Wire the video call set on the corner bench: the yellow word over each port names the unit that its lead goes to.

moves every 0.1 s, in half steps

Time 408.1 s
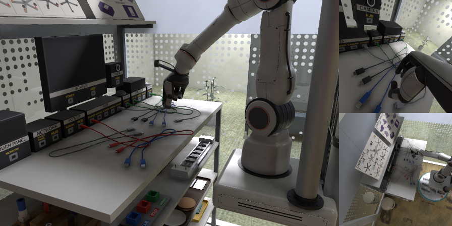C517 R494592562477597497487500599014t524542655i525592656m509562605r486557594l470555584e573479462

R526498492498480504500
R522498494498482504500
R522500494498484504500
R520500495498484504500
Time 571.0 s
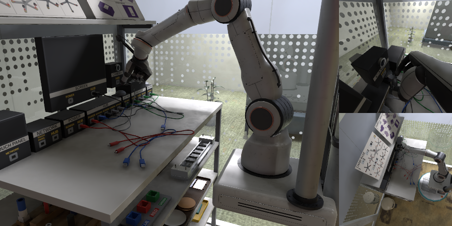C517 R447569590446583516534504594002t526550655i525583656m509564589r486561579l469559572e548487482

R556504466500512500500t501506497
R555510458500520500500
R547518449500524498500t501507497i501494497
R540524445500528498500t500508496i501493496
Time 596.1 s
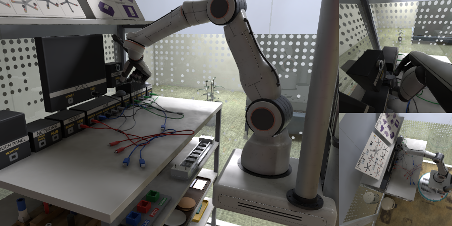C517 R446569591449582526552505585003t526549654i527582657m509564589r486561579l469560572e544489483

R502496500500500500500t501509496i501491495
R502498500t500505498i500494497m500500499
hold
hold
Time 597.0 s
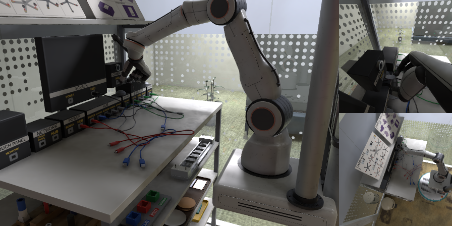C517 R446568591449582526552505585003t526549655i526582657m509564588r486561579l469560572e544489483

R498500502498502496500
R496500502495502490500
R492500503
R494498502m500500501
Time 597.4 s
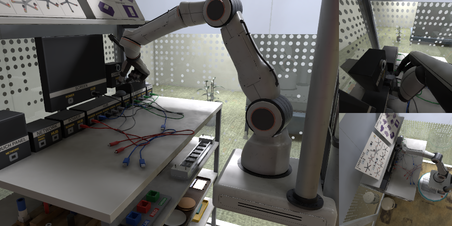C517 R444569591453585525553505585003t526549655i526582657m509564588r486561579l469560572e541490484

R496498502
R496498500
R494498502
R494498502500502500500
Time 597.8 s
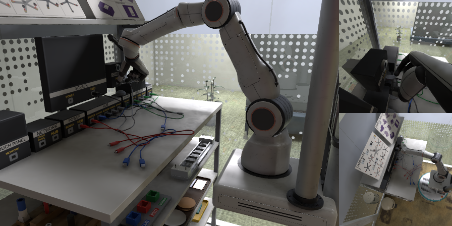C517 R443569592453584525553505585003t525549655i526582657m509564589r486561579l469560572e540491485

R496498502
R498498500500500500500t501507497i501493497
Rt502509496i501492496
Rt502510496i502490495
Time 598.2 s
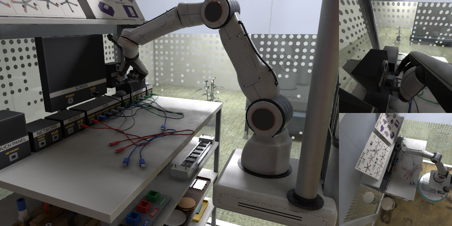C517 R443569592453585525553505585003t525549654i526582657m509564589r486561579l469560572e539492485

Rt502511495i502489494
Rt503518492i503483491m500500501r500500501l501499501
R498500500500504500500t505527485i506475484
Rt505528485i506474483
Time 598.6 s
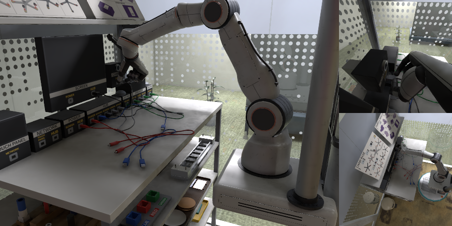C517 R443569592453585526555505584003t525549654i525582657m509564590r486561580l469559573e539492485

R496500500500504500500t505529485i506473483r499500499
R494498502m500500499
R494498502500504500500
R492500503
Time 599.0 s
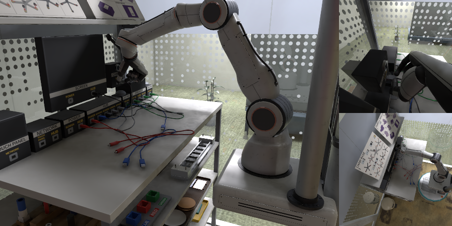C517 R443569592454584527557505582002t525550655i525583657m509564589r485561580l469559573e538492485

R492500503500502500500
R492500503500502500500
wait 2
R492500505
R490500505
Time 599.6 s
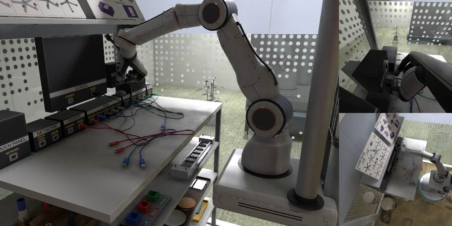C517 R442569592454584527558505582002t525550655i525583657m509564589r485561580l469559573e537493486

R488500505
R488500507t504528484i506472482l500500499
R486500507
hold
R488500505
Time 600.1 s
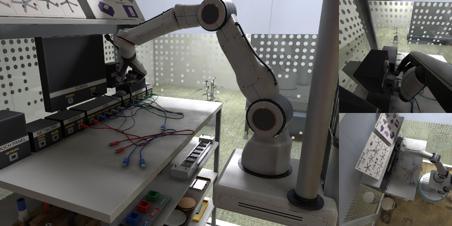C517 R442569592454585527558505581002t522550654i526583657m509564589r485561579l468559572e537493486

R488498505
hold
hold
R488498507
hold
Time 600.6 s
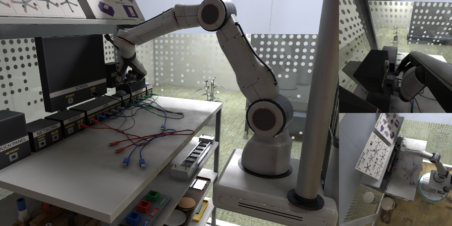C517 R442569592454585527558505581002t522550654i525583657m509564589r485561579l468559572e537493486

hold
R489498509
hold
R487498509
hold
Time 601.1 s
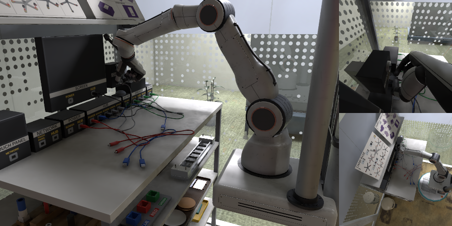C517 R440568593454585527557505582002t520550654i526583657m509564589r485561579l468559572e536494487

hold
hold
R500500502
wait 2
R502500502t507524486i505475484
R504500502t507521489i504478487
R506500500t507519490i504480488
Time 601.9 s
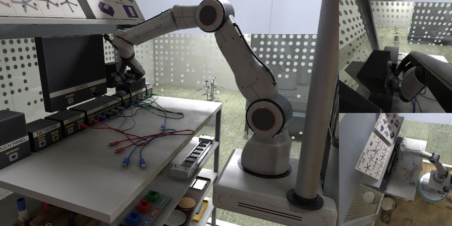C517 R440568593454584527557505582002t521550655i526582657m509564589r485561579l468559572e536494487

R512500497t506518491i503482489
R522500492t505517491i503483490
R533498488500502500500t503517492i503484491
R545498479500506500500t502514493i503486492
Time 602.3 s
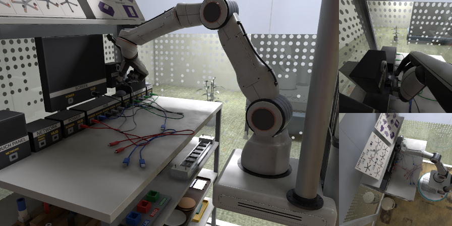C517 R445569592454584528558505581003t524549655i525582657m509564589r485561579l468559572e539492485

R554502470500514498500t501510495i502490494m500500499r500501499l500501500
R552508464498524496500t501508496i501492496
R545514461498532494500t501509495i502491495
R538518463498536494500t501511495i502490495l501500500
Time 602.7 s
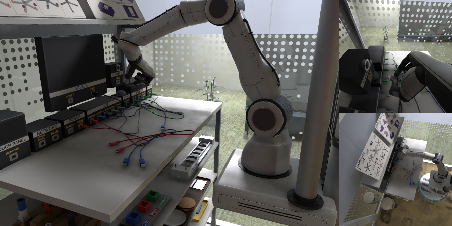C517 R455570585460585534570504571003t524549655i525582657m509564588r485562579l468560572e542489481

R534520464496538494500t501512494i502489494m500500501
R528520466494538494500t501514493i502487493
R526520466494538494500t502515493i503486492
R526520468496536494500
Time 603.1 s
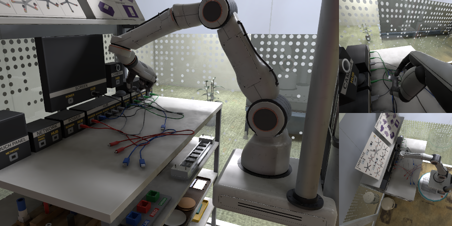C517 R462576577475588541589504546003t523549655i526582657m509564589r486562579l468560572e537492481

R526518470496536494500
R524518470494536494500
R522518470494536496500
R524520470494538496500
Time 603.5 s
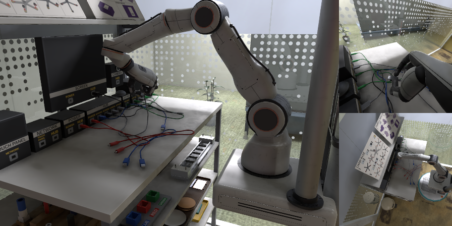C517 R468580571489590543598502521002t523549655i526582657m509564589r486562579l468560572e531495483

R526520470494538496500
R526522472494536498500
R526524474494536498500
R527528478494538498500
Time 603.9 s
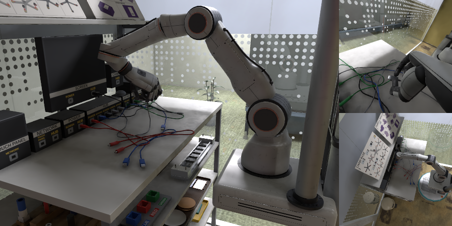C517 R474585565501591540600502494002t523549655i526582657m509564589r486562579l468560572e526500486

R527532484494538498500
R530538492494538498500
R530544502492536501500
R529544518492534501500
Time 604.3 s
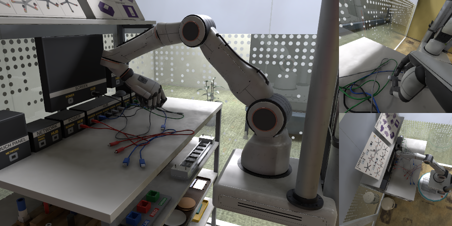C517 R480593564512593534594500467002t523549655i526582657m509564589r486562579l468560572e523506492

R528536530494530500500
R524524534496518500500
R518510529
R509502515
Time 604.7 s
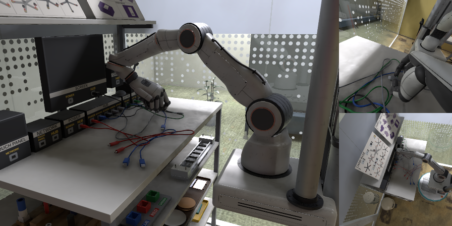C517 R485598570516594530590499456002t523549655i526582657m509564589r486562579l468560572e521512500

Rt501511495i501490495
R500498500t500507497i500494497m500500499
R500498500502500500500
hold
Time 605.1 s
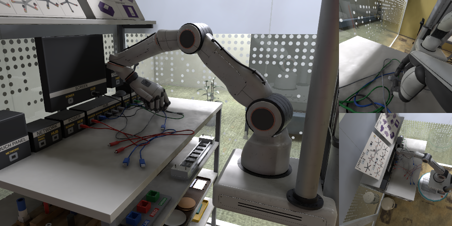C517 R485598571516594531590499456003t522549655i525582657m509564588r486562579l468560572e521512500

R502498498
R502498498498500502500
R502506494491500509500
R501514490485500515500
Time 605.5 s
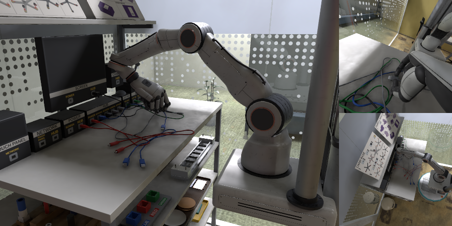C517 R484600570512596527590501456003t522549655i525582657m509564588r486562579l468560572e522512500

R501516492485500513500t501507496i501493496m500500501
R502514496489500511500
R502510498492500507500
R502502498
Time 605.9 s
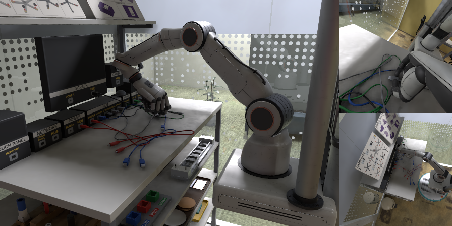C517 R484603568506598520590504456003t522549655i526582657m509564589r486562579l468560572e524511501

Rt501507497i501494497
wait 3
R502500500
hold
R502502498
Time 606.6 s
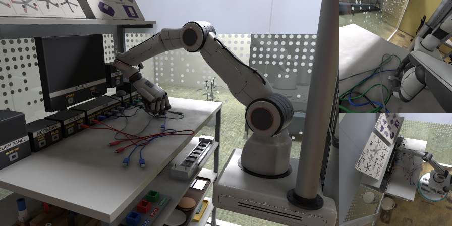C517 R484603569506598520590504456003t522549655i526582657m509564589r486562579l468560572e524511502

Rt500508497i501493497
R502500498
Rt501509496i502492496
Rt500505498i501496498
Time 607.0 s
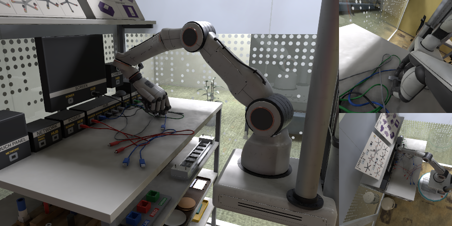C517 R484603569506598520590504456003t522549655i526582657m509564589r486562579l468560572e524511502

Rt501500500i500500499
Rt500499500i499501500
Rt500498500i499502500
Rt500497500i500503500
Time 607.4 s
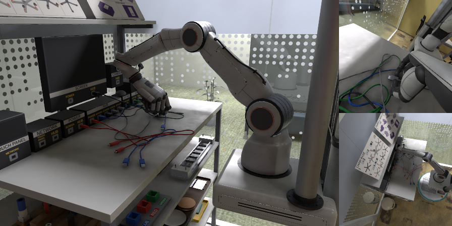C517 R484603568506598520590504456004t523548655i525583657m509564589r486562579l468560572e524511502

Rt500496500i500503500
Rt501495500i499507500m500498506r500498505l501498505
Rt501497500m500497510l500498504
Rm500497511r500497510l501498506
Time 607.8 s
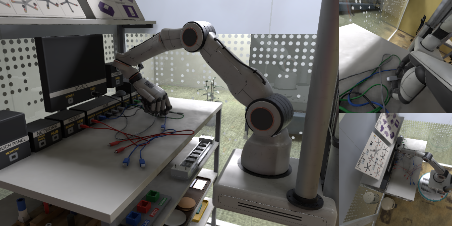C517 R484603568506598520590504456012t523543655i525590657m509562595r486560583l468558575e524511502

Rt501500500i500501500m500500509r500499506l502496505
Rt501500500m500501506r500500505l502497505
Rm500501503r500500503l501498504
Rm499500502r500500503
